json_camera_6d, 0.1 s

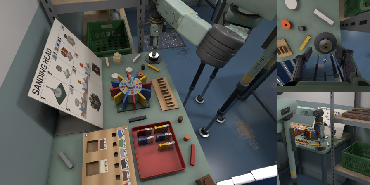R 83 -244 827, 0 61 79, 0 -79 61, 70. Base. Camera 1392, 0 -61 -79
{"arm": {"position": [0.083, -0.244, 0.827], "rotation": [-1.000, -0.001, 0.004, 0.003, -0.793, 0.609], "gripper": 0.070}, "base": [0.000, 0.000, 0.000]}

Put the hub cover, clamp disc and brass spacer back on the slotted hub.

{"arm": {"position": [0.086, -0.241, 0.840], "rotation": [-0.999, 0.033, -0.023, -0.040, -0.792, 0.609], "gripper": 0.070}, "base": [0.000, 0.000, 0.000]}
